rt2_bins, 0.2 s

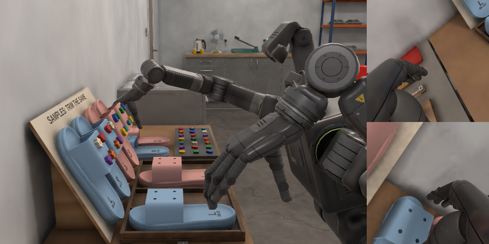R 659 -332 107, 0 0 -100, 100 -4 0, 95, tips 15 -9 124, 21 101 126, 4 102 125, -13 103 121, -28 102 104. L 359 419 185, 0 0 -100, -100 0 0, 96, tips 15 12 123, 21 -106 124, 4 -106 125, -13 -107 122, -28 -104 102. Base. Camera 473 939 432, -2 -97 -24, -100 2 0

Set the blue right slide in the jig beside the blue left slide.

0 130 128 127 128 128 128 2 128 128 128 128 128 128 128 128 128 128 128 128 128 128 128 128 128 128 128 128 128 0 128 128 128 128 128 128 128 128 128 128 128 128 128 128 128 128 128 128
